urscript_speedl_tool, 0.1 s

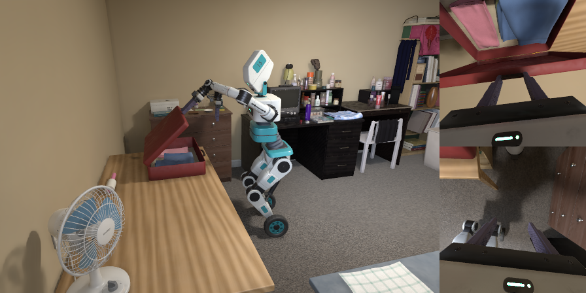R -37 591 2396, -7 100 0, -10 0 100, 88. L -261 410 1895, -73 67 -17, 23 0 -97, 60. Base. Camera 783, -1 34 94, 100 2 0

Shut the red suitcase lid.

speedl(in_tool([0.000, 0.000, 0.000, 0.00, 0.00, 0.00]), a=5) # right
rq_move(80) # right
speedl(in_tool([0.020, 0.013, -0.005, -0.01, -0.06, -0.01]), a=5) # left
rq_move(148) # left
set_base([0.000, 0.000, 0.00])
